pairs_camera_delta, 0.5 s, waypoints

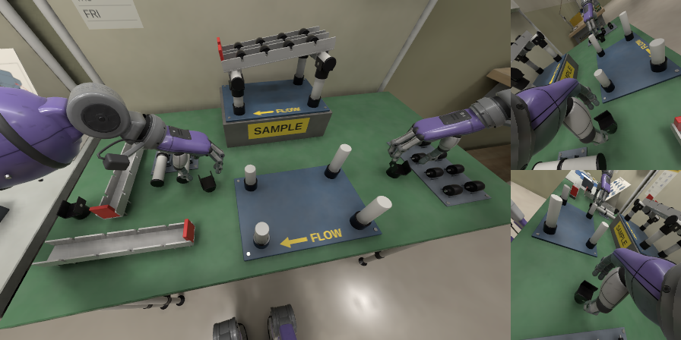R 417 -33 460, 0 61 79, -97 -19 14, 55, tips 15 12 125, 24 81 125, 6 82 126, -10 40 66. L -132 5 430, 1 61 79, -91 34 -25, 55, tips 15 -12 124, 23 -82 126, 7 -82 126, -10 -40 66. Base. Head -11 52. Camera 1277, 0 -61 -79

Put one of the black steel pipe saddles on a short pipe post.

R: position x=+0 y=+0 z=+0 rotation rx=+0.2 ry=-0.1 rz=-0.3 grip=-1 thumb thumb_x=+0 thumb_y=+0 thumb_z=+0 index index_x=+0 index_y=-1 index_z=+0 middle middle_x=+0 middle_y=-1 middle_z=+0 ring ring_x=+0 ring_y=+0 ring_z=+0 | L: position x=+0 y=+7 z=+10 rotation rx=+0.1 ry=-0.1 rz=+0.1 grip=-11 thumb thumb_x=+0 thumb_y=-6 thumb_z=+0 index index_x=+0 index_y=+5 index_z=+0 middle middle_x=+0 middle_y=+5 middle_z=+0 ring ring_x=+0 ring_y=+0 ring_z=-1 | base forward=+0 left=+0 turn_left=+0.0 | head pan=-0.1 tilt=+0.0
